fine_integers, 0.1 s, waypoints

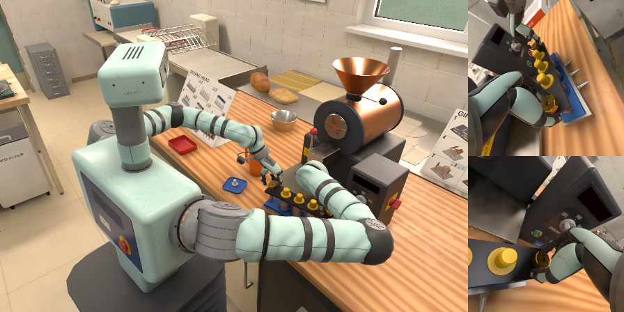R 504 -251 125, 0 1 -100, 86 -51 -1, 21, tips 13 16 104, 13 63 106, 6 36 62. L 476 -30 126, 0 2 -100, -34 94 2, 21, tips 13 -16 104, 13 -63 106, 5 -36 62. Base. Camera -247 -559 870, 58 58 -57, 70 -71 -1
50353,-25089,12495,-27201,-15448,-40,2138,1294,1561,10434,1287,6292,10581,555,3627,6161,47584,-2956,12578,-5491,30864,314,2140,1265,-1571,10432,1268,-6307,10561,541,-3635,6174,0,0,0

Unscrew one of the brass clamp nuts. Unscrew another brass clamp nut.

50485,-24967,12550,-29170,-11699,46,748,1290,2657,10434,1286,5592,10481,556,3627,6190,47599,-3108,12704,-1108,31426,18,813,1265,-2670,10432,1276,-5706,10562,541,-3654,6155,38,-58,5
